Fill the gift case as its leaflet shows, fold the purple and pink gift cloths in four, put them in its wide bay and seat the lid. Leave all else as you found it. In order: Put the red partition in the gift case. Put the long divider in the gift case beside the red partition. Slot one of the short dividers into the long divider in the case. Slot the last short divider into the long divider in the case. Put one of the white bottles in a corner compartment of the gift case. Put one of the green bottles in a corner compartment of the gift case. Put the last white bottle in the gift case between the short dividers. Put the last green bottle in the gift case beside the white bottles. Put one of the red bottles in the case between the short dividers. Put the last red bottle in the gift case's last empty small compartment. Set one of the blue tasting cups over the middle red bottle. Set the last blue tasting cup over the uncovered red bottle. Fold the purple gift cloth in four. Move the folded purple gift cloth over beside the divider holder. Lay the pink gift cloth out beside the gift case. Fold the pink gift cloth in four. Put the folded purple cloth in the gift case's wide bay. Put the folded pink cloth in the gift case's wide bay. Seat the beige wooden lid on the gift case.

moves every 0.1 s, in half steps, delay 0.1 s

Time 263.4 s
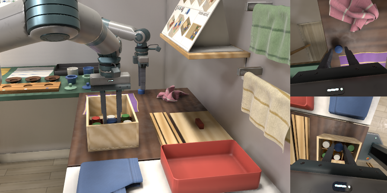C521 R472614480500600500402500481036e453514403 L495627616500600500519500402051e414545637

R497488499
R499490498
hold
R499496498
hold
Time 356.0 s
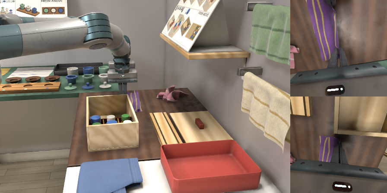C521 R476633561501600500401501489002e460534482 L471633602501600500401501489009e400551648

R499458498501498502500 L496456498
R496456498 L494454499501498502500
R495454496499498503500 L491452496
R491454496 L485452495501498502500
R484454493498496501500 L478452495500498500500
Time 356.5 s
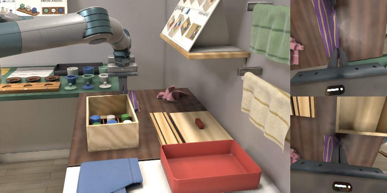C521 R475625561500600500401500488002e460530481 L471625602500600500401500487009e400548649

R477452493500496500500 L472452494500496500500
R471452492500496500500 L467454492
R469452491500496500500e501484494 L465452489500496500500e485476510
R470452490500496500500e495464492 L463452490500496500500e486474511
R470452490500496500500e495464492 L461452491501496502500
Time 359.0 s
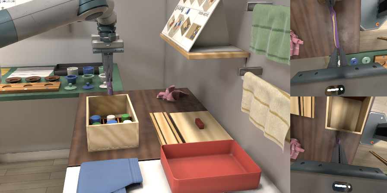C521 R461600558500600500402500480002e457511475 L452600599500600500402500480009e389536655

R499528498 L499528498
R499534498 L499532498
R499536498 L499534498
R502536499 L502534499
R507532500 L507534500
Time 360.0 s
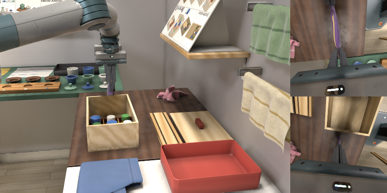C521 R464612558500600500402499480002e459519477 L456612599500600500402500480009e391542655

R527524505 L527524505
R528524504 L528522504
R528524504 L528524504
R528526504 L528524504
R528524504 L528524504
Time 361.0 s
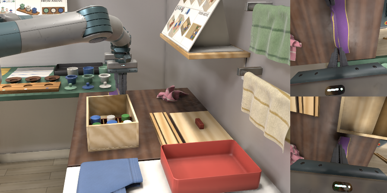C521 R475623561499600500402499480002e460530481 L467623602500600500402500480009e398546650

R528524504 L528522504
R528524504 L528522504
R528524504 L527522505
R529524505 L528522504
R529520505 L529520505
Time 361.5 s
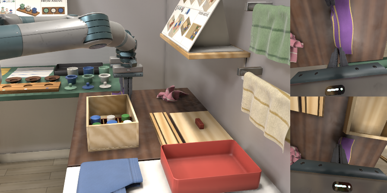C521 R481628562499600500402499480002e460535483 L473628603500600500402500480009e401549648

R531516504 L532518506
R532514506501500497500 L532514506
R534510505 L534510505
R532506506 L532506506
R528504504 L529504505e522502479
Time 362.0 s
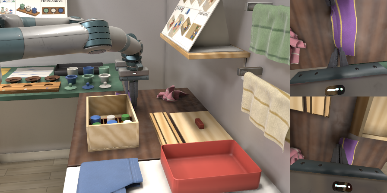C521 R488632563500600500402500480002e459540486 L480632604500600500402500480009e405552644

R521502503 L523502502e523496481
R515502502 L515500502e515500486
L507500500e511502491
R503498498
hold
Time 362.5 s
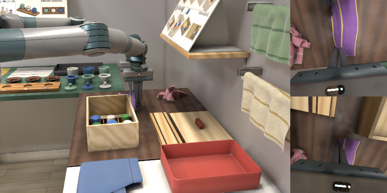C521 R493633564500600500402500480002e458542489 L484633605500600500402500480009e408551642

hold
hold
R499494498 L499494498
R499490498 L499488498
R498480497 L499480498
R498472497 L496470498
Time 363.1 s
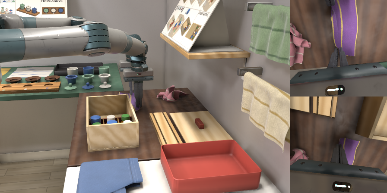C521 R493632564500600500402500480002e458542489 L484632605500600500402500480009e408551642

R497462495 L496462498
R495456496 L496454498
R495452496 L496452498
R496450498 L496450498
R496450498 L496450498
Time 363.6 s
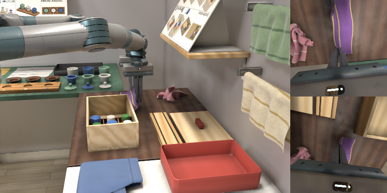C521 R492626564501600500402501480002e458538488 L484626605500600500402500480009e408548642

R496450498e496476505 L496450498
R496450498e494472506 L496450498
R496450498 L496450498
R494450499 L498448497
R495450496 L496450498
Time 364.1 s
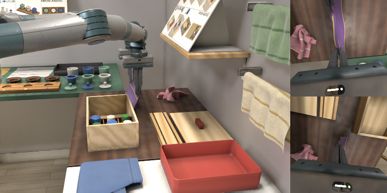C521 R492616564501600500402500480002e458531487 L484616605500600500402500480009e407544643

R495450496 L496450498
R495452496 L496450498e502472496
R496454498 L496454498501500502500
R496460498 L496460498
R498468497 L498468497
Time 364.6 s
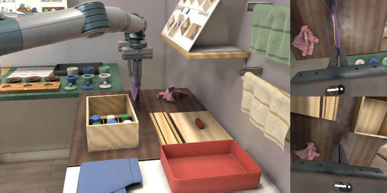C521 R492607564501600500402501480002e457526486 L483607605500600500402500480009e407539643

R498476497 L498476497
hold
hold
hold
hold
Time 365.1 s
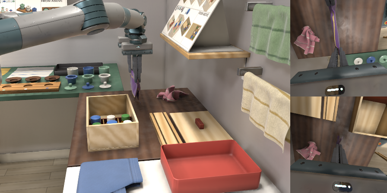C521 R492603564501600500402500480002e457524486 L483603605500600500402500480009e407537643

hold
hold
R495500496 L496500498
R492504495 L493504497501500497500
R488510496501500497500 L488508496
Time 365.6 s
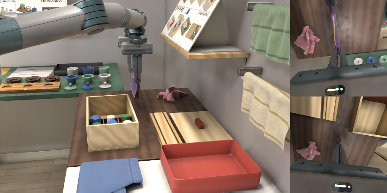C521 R491603564500600500402500480002e457524486 L483603605500600500402500480009e407537643

R484514493502500496500 L482514495501500494500
R480520494501500494500 L480518494501500494500
R476522492503500493500 L477522493502500492500
R471522492502500492500 L474522493502500492500
R469522491502500492500 L470522493502500492500
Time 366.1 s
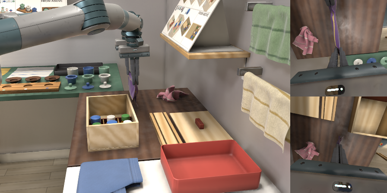C521 R489606563503600501402503480002e458523484 L480606604503600501402503481009e404538645

R469518491502500492500 L469520491501500490500
R468518490504500491500 L466518491501500490500
R468516490503500489500 L466516491503500489500
R466514491503500489500 L466514491503500489500
R466514491503500489500e498480497 L466514491503500489500
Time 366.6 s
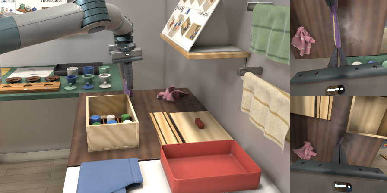C521 R483610562510600502402510480002e458521480 L474610603510600502402510480009e398541650

R466514491503500489500e497482499 L466514491503500489500
R466514491503500489500 L466514491503500489500
R466516491503500489500 L466516491503500489500
R466516491504500488500 L466516491501500487500
R466514491503500486500 L466516491501500487500
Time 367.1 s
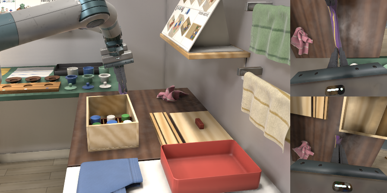C521 R476614561518598503404518481002e458517479 L468614602518598504404518481009e392543654

R466514491503500486500 L467514492501500487500
R466514491501500487500 L466514491501500487500
R466516491501500487500 L467516492504500488500
R469518491501500487500 L469516491504500488500
R469518491504500488500 L469518491504500488500
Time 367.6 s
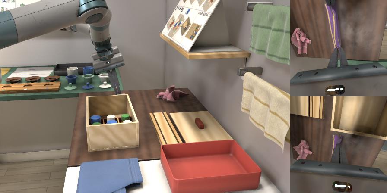C521 R470617560526596505406527481002e457514480 L462617601526596505406527481009e385545658

R470518493504500488500 L471518492501500487500
R471520492504500488500 L471522492501500487500
R473522491501500487500 L472522494501500487500
R473524491501500487500 L471524492504500488500
R471524492501500487500 L473524491504500488500
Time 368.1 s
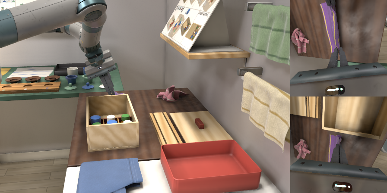C521 R464621558534594507408535482002e455513483 L456621600534594507408535481009e380549660

R474524493503500486500 L473524491504500488500
R474524493503500486500 L472524494501500487500
R472524494504500488500 L472524494501502487500
R472524494503500489500e499530522 L472522494501500487500
R471524492503500489500e507544512 L472522494503500489500
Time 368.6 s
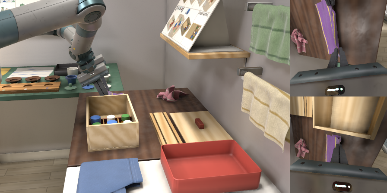C521 R459627557543590509412543482002e454514488 L451627598542590509412543482009e376553662

R471524492503500489500e507546512 L473522491503500489500
R473522491 L473520491
R474518493500500493500 L474518493503500493500
R480512494e503524508 L478512495
R485508495501500497500e506526501 L483508496
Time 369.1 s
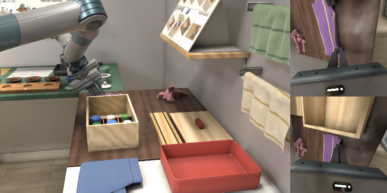C521 R454631556548587510415549483002e454521491 L446631597548587510415549483009e372557663

Re507522496
R495500496
hold
hold
hold
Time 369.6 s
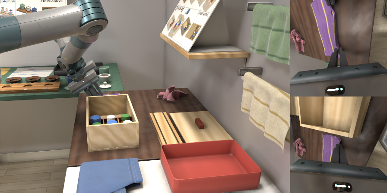C521 R452633556549587510415550483002e455524491 L444633597549587510415550483009e371558663

R499498498
R502498499500500500510 L501496497
R504496500500500500507 L503496498
R507494500500500500506 L506494498500500500510
R509492499 L507492500
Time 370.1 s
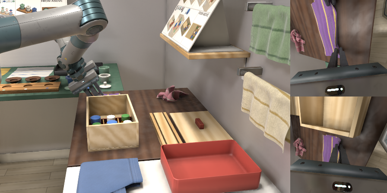C521 R453633556549587510415550483011e455524490 L444632597549587510415550483009e372558663

R512490500500500500511 L507492500500500500518
R512490500 L509492499
R510490501500500500507 L507492500500500500506
R506488501 L504490500e503490501
R499488498 L499490498e499490503
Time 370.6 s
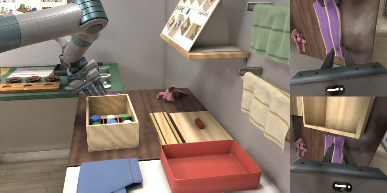C521 R455631556549587510415550483036e455523489 L446631597549587510415550483036e372557663

R488486496 L488488496e497492502
R481486493 L480486494e494496502
R477486493 L475484494e490494504
R475486494 L474484493
R474488493 L474486493
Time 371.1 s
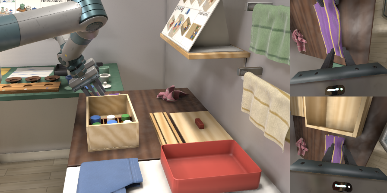C521 R453629556549587510415550483036e455521489 L443629597549587510415550483036e371556663

R474486493 L476488492
R477488493 L477488493
R482490495 L482490495
hold
R495496496
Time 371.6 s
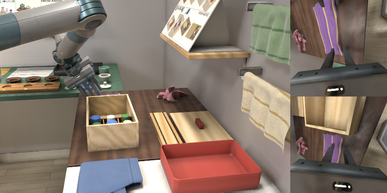C521 R448627555549587510415550483036e454520490 L439627596549587510415550483036e370555664

hold
hold
R502492499499500503500 L502492499499500503500
R506488501500500507495 L504486500499500506496
R512478504497500514500 L513478501499500513500
R520474506497500521500 L521472503496500519500
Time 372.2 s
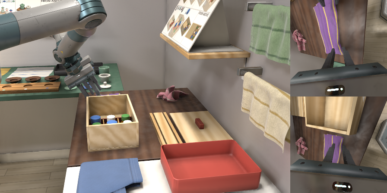C521 R449626555547588509414548483031e454519490 L439626596547588510414548483032e370554664

R530474510494500525500 L531472504494500525500
R538480512496500528496 L538476507494500528496
R544490513496500528500 L545488507494500528500
R548498512496500528500 L549496510494500528500
R550504511495500527500 L550502509495500527500
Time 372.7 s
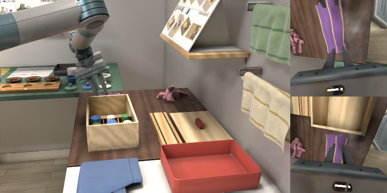C521 R455622557531595506407532482027e457518482 L446622598531595506407532481028e376549662

R551506513495500527496 L553504509495500527500
R551508513494498525500 L553506509495500527500e560490472
R552506512494500525500 L553506509494500525496e561490469
R552506512494500525500 L550506509494500525500
R550506511496500524500 L549506510494500525500
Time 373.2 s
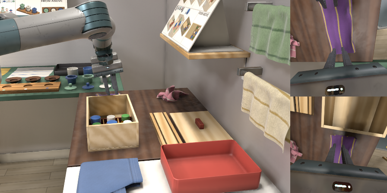C521 R466624560513599502403513480023e460526479 L457624600513599503403513481024e386547657

R541512509497500521500 L542510507497500521500
R533516508498500515497 L534514505498500515500
R519524504499500510500 L520522502498500508500
R510526501 L508526502
R502528499 L502528499
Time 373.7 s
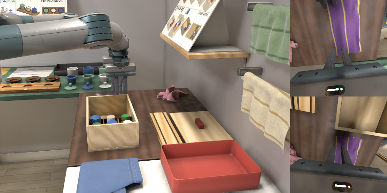C521 R473627562500600500402500480020e460534481 L464627602501600500402501480024e396547652

R499528498 L499528498
R498524497 L499522498
R498518497 L499516498
L499508498
hold
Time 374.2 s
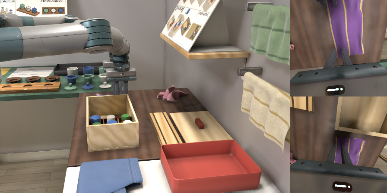C521 R474632562500600500402500480020e460538482 L465632602501600500402501480024e396550651

hold
hold
R499500498 L499498498
R499506498 L499504498
R499512498 L499510498
R499516498 L499516498
